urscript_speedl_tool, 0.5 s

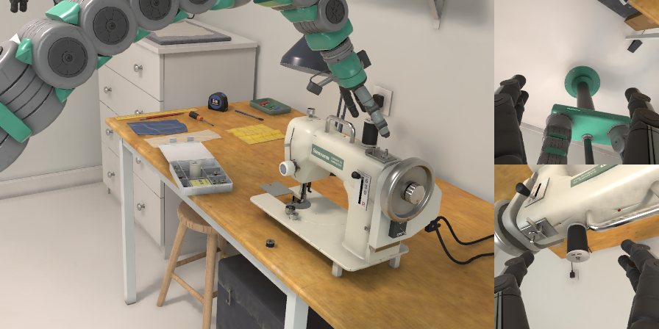R 264 354 1130, 52 85 10, -18 -1 98, 115, tips 0 -67 146, 12 66 147, -12 65 147. L -443 204 1327, 0 100 0, 82 0 -57, 126, tips 0 75 145, 12 -74 147, -12 -74 147. Camera 672, 2 38 92, 100 -5 0

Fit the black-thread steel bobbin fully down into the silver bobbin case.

speedl(in_tool([0.062, -0.006, -0.076, -0.03, 0.12, -0.06]), a=5) # right
rq_move(85) # right
set_thumb([0.000, 0.018, 0.000]) # right
set_index([0.000, -0.032, 0.000]) # right
set_middle([0.000, -0.032, 0.000]) # right
speedl(in_tool([0.000, 0.000, 0.000, 0.00, 0.00, 0.00]), a=5) # left
rq_move(0) # left
set_thumb([0.000, 0.000, 0.000]) # left
set_index([0.000, 0.000, 0.000]) # left
set_middle([0.000, 0.000, 0.000]) # left
